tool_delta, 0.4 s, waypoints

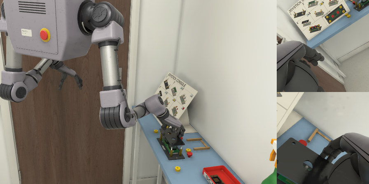R 206 609 1060, 3 100 2, 97 -3 23, 67, tips 15 6 124, 24 88 125, 5 88 125, -12 42 56, -28 39 51. L -373 465 1307, 0 100 0, -94 0 -34, 96, tips 15 12 123, 26 -105 124, 5 -106 125, -16 -106 122, -40 -102 103. Base. Camera 1484, 2 34 94, 100 -6 0

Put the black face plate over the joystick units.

R500499508500501500485t501518499i499491500m500490499r500500500l500500500 L500500500 B500500500
